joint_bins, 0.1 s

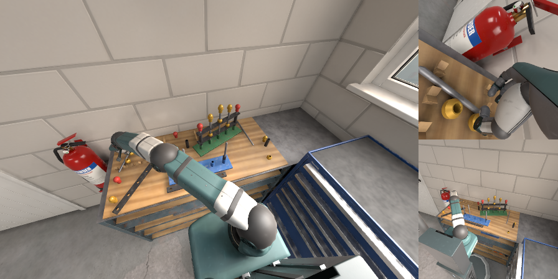R joints -42 71 44 26 -25, 652 526 61, 24 -13 -96, 48 88 0, 12, tips 17 28 106, 17 66 107, 6 43 75. Torso joints 651. Base. Head -16 49. Camera 16 153 770, 64 -18 -75, -27 -96 0

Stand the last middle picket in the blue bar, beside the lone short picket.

128 132 124 128 128 31 128 128 128 128 128 128 128 128 128 128 128 128 128 128 128
